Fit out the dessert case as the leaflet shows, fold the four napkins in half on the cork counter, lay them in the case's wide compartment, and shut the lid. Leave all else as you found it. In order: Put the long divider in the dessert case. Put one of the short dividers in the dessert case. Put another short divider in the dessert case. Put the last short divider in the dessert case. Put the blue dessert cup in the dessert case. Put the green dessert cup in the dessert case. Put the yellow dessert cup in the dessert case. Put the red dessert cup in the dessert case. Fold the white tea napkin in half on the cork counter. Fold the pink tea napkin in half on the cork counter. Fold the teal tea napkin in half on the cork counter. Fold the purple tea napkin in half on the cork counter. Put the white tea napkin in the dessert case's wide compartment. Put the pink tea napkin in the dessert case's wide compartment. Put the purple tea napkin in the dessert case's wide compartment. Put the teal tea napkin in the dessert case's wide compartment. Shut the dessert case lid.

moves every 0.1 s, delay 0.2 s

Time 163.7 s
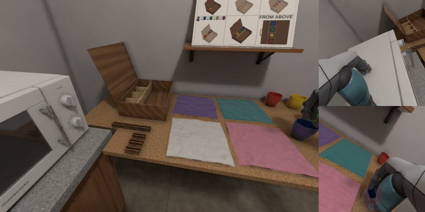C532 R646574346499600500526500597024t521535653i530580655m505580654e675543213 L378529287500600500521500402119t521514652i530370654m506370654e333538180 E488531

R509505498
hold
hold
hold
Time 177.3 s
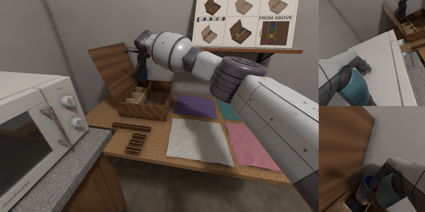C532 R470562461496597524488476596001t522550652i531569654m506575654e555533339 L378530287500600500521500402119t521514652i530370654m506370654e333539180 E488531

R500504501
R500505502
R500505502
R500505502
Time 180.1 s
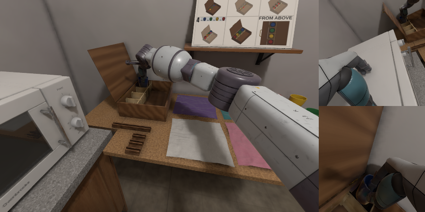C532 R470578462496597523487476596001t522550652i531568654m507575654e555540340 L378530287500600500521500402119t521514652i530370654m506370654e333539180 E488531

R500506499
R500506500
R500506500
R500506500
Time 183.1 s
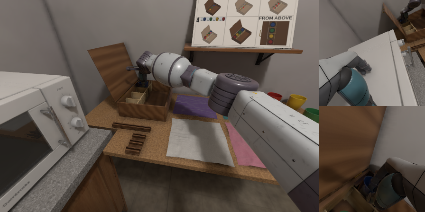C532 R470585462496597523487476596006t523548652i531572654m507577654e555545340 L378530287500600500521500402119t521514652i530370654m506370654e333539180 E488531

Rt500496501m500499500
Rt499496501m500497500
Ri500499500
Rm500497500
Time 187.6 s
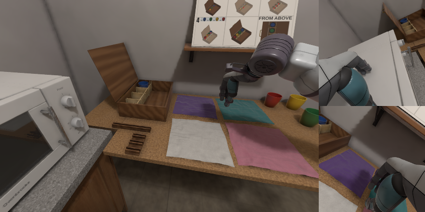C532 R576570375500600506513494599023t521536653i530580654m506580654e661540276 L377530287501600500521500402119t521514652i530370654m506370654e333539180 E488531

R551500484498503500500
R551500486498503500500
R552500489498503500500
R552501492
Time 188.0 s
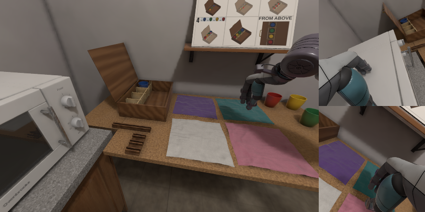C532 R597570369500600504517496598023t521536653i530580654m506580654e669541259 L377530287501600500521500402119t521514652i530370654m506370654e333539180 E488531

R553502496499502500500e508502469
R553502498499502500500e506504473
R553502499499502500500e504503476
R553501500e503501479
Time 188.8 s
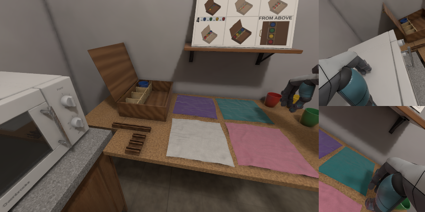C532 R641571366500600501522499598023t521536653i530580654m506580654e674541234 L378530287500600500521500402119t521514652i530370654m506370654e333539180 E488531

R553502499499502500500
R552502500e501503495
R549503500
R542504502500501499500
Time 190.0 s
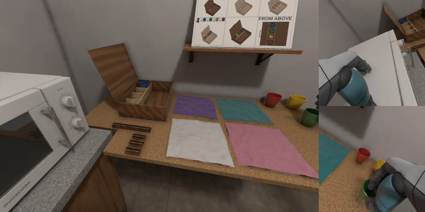C532 R685577370500600500525500597023t521536653i530580654m506580654e674542232 L377530287500600500521500402119t521514652i530370654m506370654e333539180 E488531

hold
hold
R500500500
R501502500
R501504500
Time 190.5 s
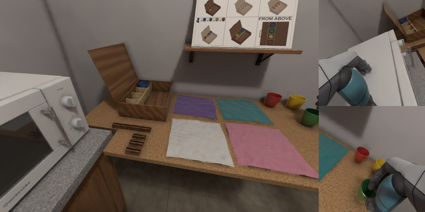C532 R688579371500600500525500597023t521536653i530580654m506580654e674542232 L377530287500600500521500402119t521514652i530370654m506370654e333539180 E488531

R501505500
R500506501
R500506501
R500506500500501500500
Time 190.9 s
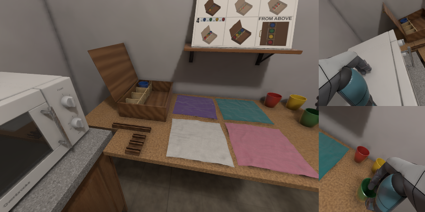C532 R688580371500600500525500597023t521536653i530580654m506580654e674542232 L377530287500600500521500402119t521514652i530370654m506370654e333539180 E488531

R500506500
R500506500
R500506500
R500506500
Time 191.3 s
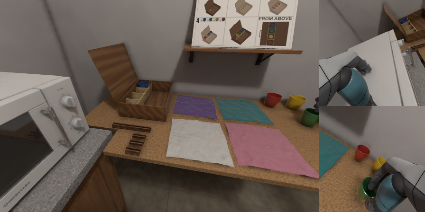C532 R688582371500600500526500597023t521536653i530580654m506580654e674542232 L377530287500600500521500402119t521514652i530370654m506370654e333539180 E488531

R500506500
R500506500
R500506500
R500506500
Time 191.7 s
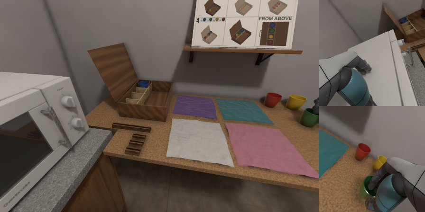C532 R688585371500600500526500597023t521536653i530580654m506580654e674542232 L377530287500600500521500402119t521514652i530370654m506370654e333539180 E488531

R500506500e500503498
R500506500e500504499
R500505501
R500502501
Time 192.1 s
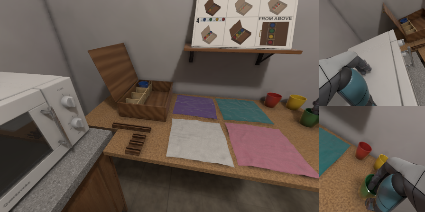C532 R688587371500600500526500597023t521536653i530580654m506580654e674542231 L377530287500600500521500402119t521514652i530370654m506370654e333539180 E488531

hold
hold
Ri500499500m500498500
Rt500503500i500496500m500496500
Rm500496500
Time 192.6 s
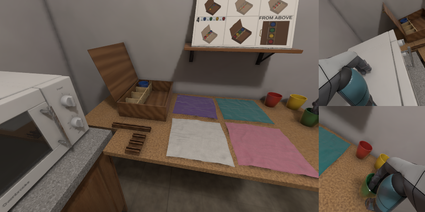C532 R688588371500600500526500597023t521536653i530580654m506580654e675542231 L378529287500600500521500402119t521514652i530370654m506370654e333539180 E488531

Ri500496500m500495500
Rt500503500i500496500m500495500
Ri500496500m500501500
Rt500503500i500496500
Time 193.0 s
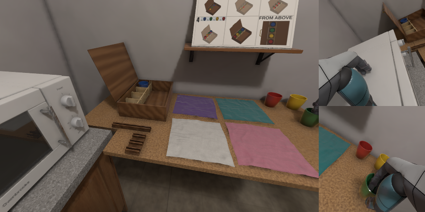C532 R688588371500600500526500597017t521539653i530576654m506576654e674542231 L378529287500600500521500402119t521514652i530370654m506370654e333539180 E488531

Rt500503500i500496500m500503500
Ri500501500
Rt500503501
Rt500503501
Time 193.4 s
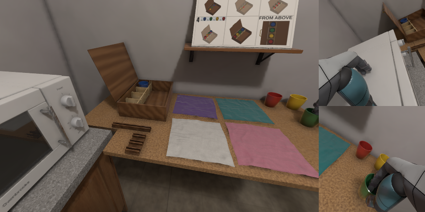C532 R688588371500600500526500597012t522542653i530572655m506577654e674542231 L378529287500600500521500402119t521514652i530370654m506370654e333539180 E488531

Rt500504500
Rt500505500
Rt500505500
Rt500504500
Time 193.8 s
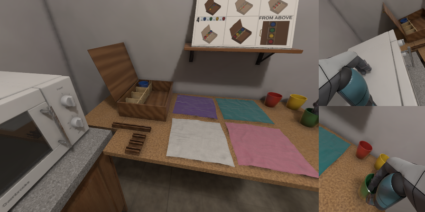C532 R688588371500600500526500597009t522546653i530574654m506577654e675542231 L378529287500600500521500402119t521514652i530370654m506370654e333539180 E488531

Rt500502499i500498500m500499500
Rt501509496i500493498m500496499
Rt502517493i500488496m500493498
Rt502521491i500487495m501493497
hold
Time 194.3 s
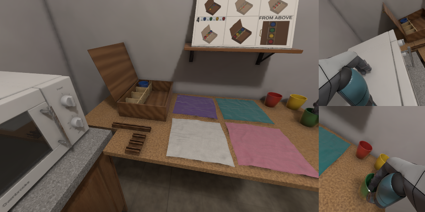C532 R688588371500600500526500597004t522550653i530572654m506576654e674542231 L378529287500600500521500402119t521514652i530370654m506370654e333539180 E488531

Ri499487495m500493497
hold
hold
hold
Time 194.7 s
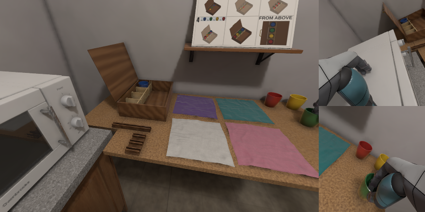C532 R688588371500600500526500597001t522552652i530571654m506575654e675542231 L378529287500600500521500402119t521514652i530370654m506370654e333539180 E488531

R501499500501500500500
R500496500
R500492499502499500500
R499488499502499500500
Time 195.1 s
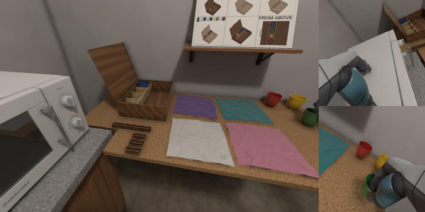C532 R688588371500600500526499597001t522552652i529571654m505575654e675542231 L378529287500600500521500402119t521514652i530370654m506370654e333539180 E488531

R496485496503499499500
R492483493504499499500
R489481489505499499500
R486479487506499499500t501518493
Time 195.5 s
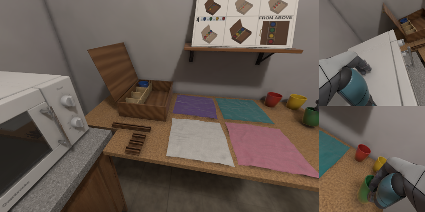C532 R687584370501600503525496597000t522552652i529571654m505575654e675542229 L378529287500600500521500402119t521514652i530370654m506370654e333538180 E488531

R484479487507499498500
R482481487506498499500e500503478
R478483490505498499500e500506484
R472485493504497499500
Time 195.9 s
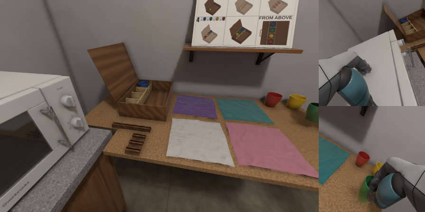C532 R683577367502599510524489597000t522552652i529571654m505575654e675541221 L378529287500600500521500402119t521514652i530370654m506370654e333538180 E488531

R464488497503497500500
R458492500501496500500
R455492502501496500500
R455492502501496500500e500500508
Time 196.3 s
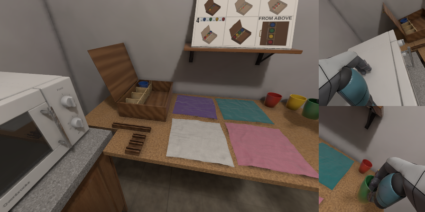C532 R673570363504598518520482596000t522552652i529571654m505575654e675543216 L377530287500600500521500402119t521514652i530370654m506370654e333539180 E488531

R455492502501496500500e500501510
R455493502501496500500e500501512
R455492502501496501500e500500513
R455492501501496501500e500500513
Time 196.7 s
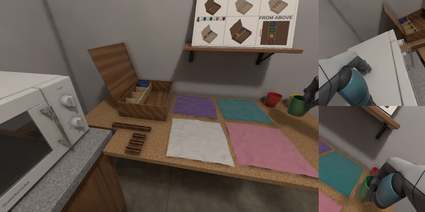C532 R653566364503598519514480597000t522552652i529571654m505575654e675542218 L378529287500600500521500402119t521514652i530370654m506370654e333538180 E488531

R455493501501496500500e500500514
R454494502501496500500t501517493m501492496
R454493503501496500500
R455494504500496500500
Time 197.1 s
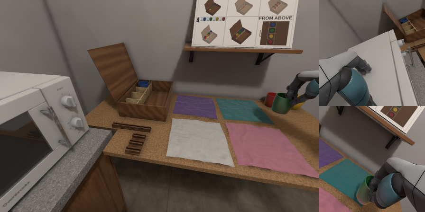C532 R636564364502598521510479597000t522552652i529571654m505575654e675543224 L378530287500600500521500402119t521514652i530370654m506370654e333539180 E488531

R455496507500495500500
R456497510500495501500
R456498511501495501500
R456499512501495500500
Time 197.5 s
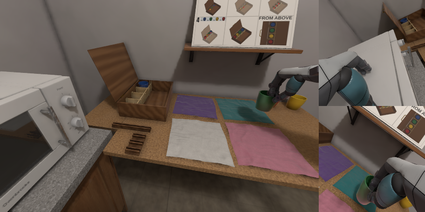C532 R615562366501598521503479598000t522552652i529571654m506575654e674541233 L378529287500600500521500402119t521514652i530370654m506370654e333539180 E488531

R455500512500495500500
R456499512500495500500
R456499512500495500500
R456499512501495501500
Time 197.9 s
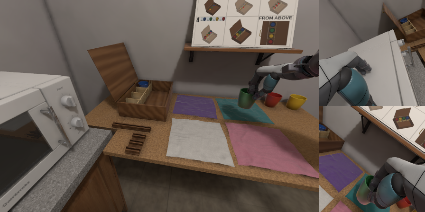C532 R597561371499598522497478598000t522552652i529571654m506575654e672540247 L378529287500600500521500402119t521514652i530370654m506370654e333538180 E488531

R455499512501495501500e487498538
R456499511501495500500e486496538
R456499511500495500500e485495538
R456500512500495500500e483496537
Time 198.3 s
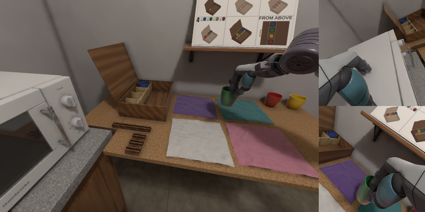C532 R579561376497598522490478597000t522552652i529571654m506575654e667540262 L378530287500600500521500402119t521514652i530370654m506370654e333539180 E488531

R456499512501496500500e481497537
R456499512501496500500e479497537
R456499511500495501500t501516494i501486495e477496536
R455498512500495501500
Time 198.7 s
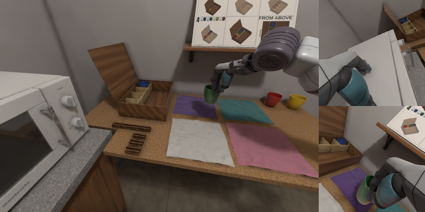C532 R561561380496598522483478596000t522552652i529571654m506575654e660538278 L378529287500600500521500402119t521514652i530370654m506370654e333538180 E488531

R455499512501495500500
R455500511501495500500
R456499512501495500500
R456498512500495501500e472496531
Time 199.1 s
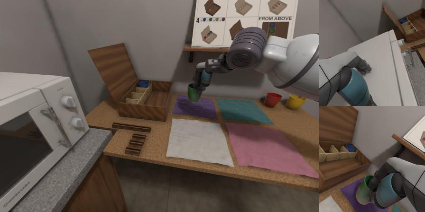C532 R542561385495598521477478595001t522552652i530571654m506575654e650538293 L378530287500600500521500402119t521514652i530370654m506370654e333539180 E488531

R456499511500495501500e472495529
R456498511501495500500e471496528
R456499512501495500500e469499528
R457499514501495500500e467497527
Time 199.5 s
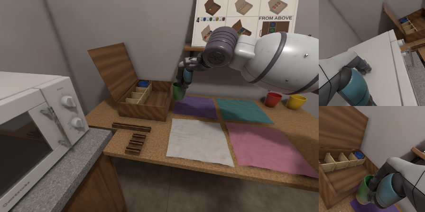C532 R524561390493598520471479593001t522552652i530571654m506575654e639536305 L378530287500600500521500402119t521514652i530370654m506370654e333539180 E488531

R460501518500495501500
R462498522501494501500
R465501527501494500500
R466500530501493500500e467500521
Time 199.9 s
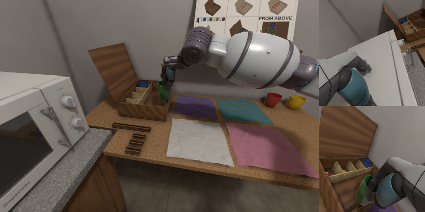C532 R506561396492598520464478591001t522551652i530570654m506575654e626536317 L377530287500600500521500402119t521514652i530370654m506370654e333539180 E488531

R467500531501493501500e467498519
R467500531501493501500
R468499531501494501500
R470502531501494500500
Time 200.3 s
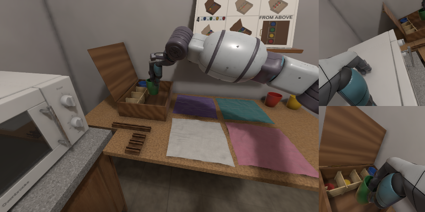C532 R493560405491598519456479587001t522551652i530570654m506575654e612535325 L378529287500600500521500402119t521514652i530370654m506370654e333538180 E488531

R475500531501495501500
R480501529501497501500e471499512
R486502527e476498509
R489501526
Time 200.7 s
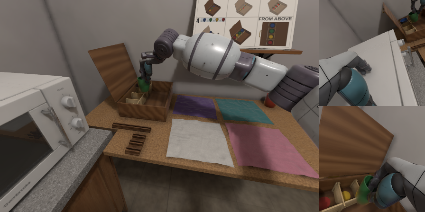C532 R479562420488598518448479583001t522551652i530570654m506575654e598537332 L378530288500600500521500402119t521514652i530370654m506370654e333539180 E488531

R491499526
R490502526
R490502525
R491502523
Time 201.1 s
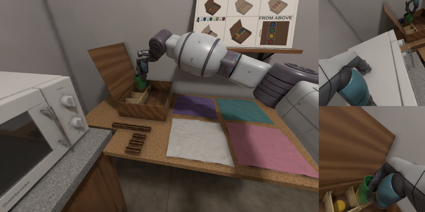C532 R474562431488598518448478582001t522551652i530570654m506575654e588536335 L377529287500600500521500402119t521514652i530370654m506370654e333539180 E488531

R493501518
R495500512
hold
R499499501
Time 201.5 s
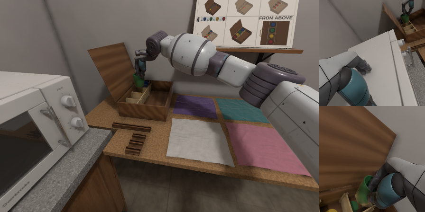C532 R470563440488598518448478582001t522551652i530570654m506575654e578537337 L378530287500600500521500402119t521514652i530370654m506370654e333539180 E488531

Re501495500
hold
hold
Rt502517494
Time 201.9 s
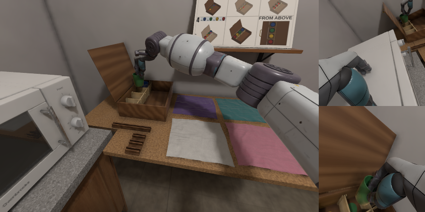C532 R469563441488597519448478582001t522551652i530570654m506575654e577536338 L378529287500600500521500402119t521514652i530370654m506370654e333539180 E488531

R501501500500500500500
R501504500
R501506500
R501506500
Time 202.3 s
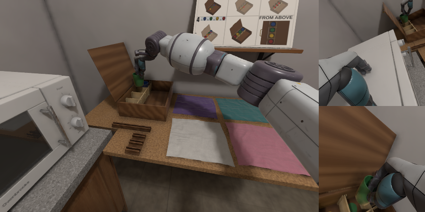C532 R469563441488597519448478582001t522551652i530570654m506575654e577536337 L378529287500600500521500402119t521514652i530370654m506370654e333538180 E488531

R501505500
R500505499
R500505499
R500506500
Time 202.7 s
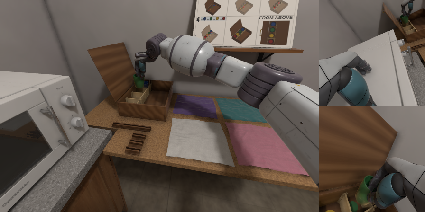C532 R470565441488598519448478582001t522551652i530570654m506575654e578537337 L378529287500600500521500402119t521514652i530370654m506370654e333538180 E488531

R500506500
R500506500
R500506500
R500506500
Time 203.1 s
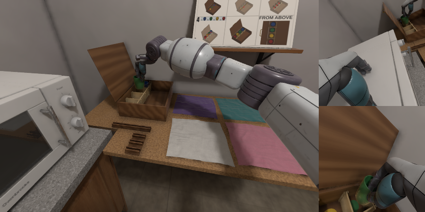C532 R470567441488598519448478582001t522551652i530570654m506575654e578538337 L378529287500600500521500402119t521514652i530370654m506370654e333538180 E488531

R500505499
R500505499
R500505500
R500506500
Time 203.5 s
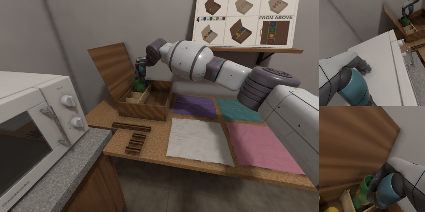C532 R469570441488598519448478582001t522551652i530570654m506575654e578540337 L378529287500600500521500402119t521514652i530370654m506370654e333538180 E488531

R500505500
R500506500
R501505500
R501506500
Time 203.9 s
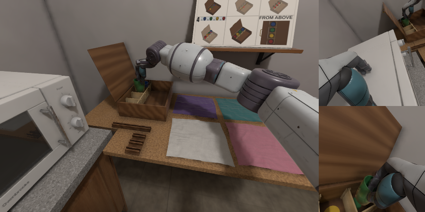C532 R469573441488598519448478582001t522551652i530570654m506575654e578541337 L378529287500600500521500402119t521514652i530370654m506370654e333538180 E488531

R500505500
R500505500
R500505500
R500505500
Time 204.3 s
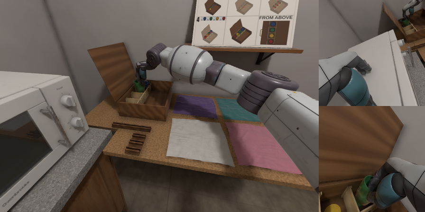C532 R470575441488598519448478582001t522551652i530570654m506575654e579543337 L378529287500600500521500402119t521514652i530370654m506370654e333538180 E488531

R500506500
R500505500
R500506499
R500506499
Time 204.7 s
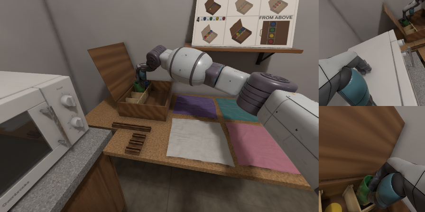C532 R469578441488598519448478582001t522551652i530570654m506575654e579544337 L378529287500600500521500402119t521514652i530370654m506370654e333538180 E488531

R500506500e500501500
R501505500e501498500
R500505500t503517493i499487494m500492496
R500506500
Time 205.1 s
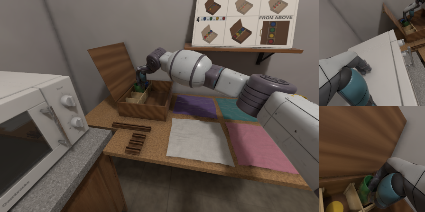C532 R469580441488598519448478582001t522551652i530570654m506575654e579545337 L378529287500600500521500402119t521514652i530370654m506370654e333539180 E488531

R500505500
R500503500
R500503500
R500502500
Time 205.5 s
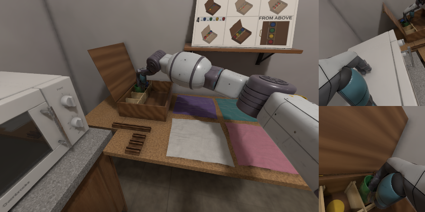C532 R469583441488598519448478582001t522551652i530570653m506574653e579546337 L378530287500600500521500402119t521514652i530370654m506370654e333539180 E488531

R501502499
R500502499
R500502500
R500502500
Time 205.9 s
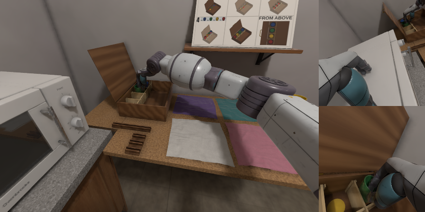C532 R469584441488598519448478582001t522551652i530570653m506574653e579546337 L378530287500600500521500402119t521514652i530370654m506370654e333539180 E488531

R501502500
R500503500
R500503500
R500503500
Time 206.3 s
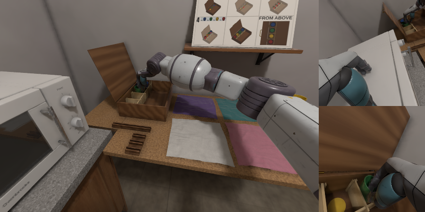C532 R470585441488598519448478582001t522551652i530570653m506574653e579547337 L378530287500600500521500402119t521514652i530370654m506370654e333539180 E488531

hold
R500502500
hold
hold
